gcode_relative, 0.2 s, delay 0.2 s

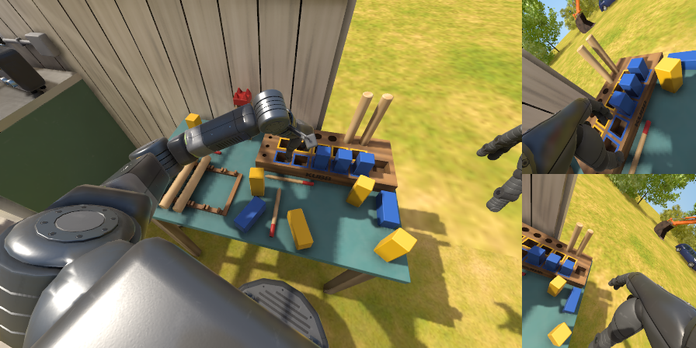R 438 -183 333, 0 0 -100, 100 0 0, 96, tips 15 -12 123, 23 106 124, 6 106 125, -10 40 67, -21 39 60. L 500 165 148, 1 2 -100, -95 31 -1, 59, tips 15 -10 124, 24 -84 126, 7 -83 126, -10 -41 65, -22 -40 58. Base. Head 31 50. Camera 91 39 602, 50 33 -80, 51 -86 -3

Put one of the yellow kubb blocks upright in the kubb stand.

T1 G91 G1 X0.2 Y0.4 Z0.0
T2 G91 G1 X-18.1 Y15.2 Z0.2 A-0.2 B0.2 C-7.8 S58.8
T2 M100 (little) 0.6 0.5 1.1
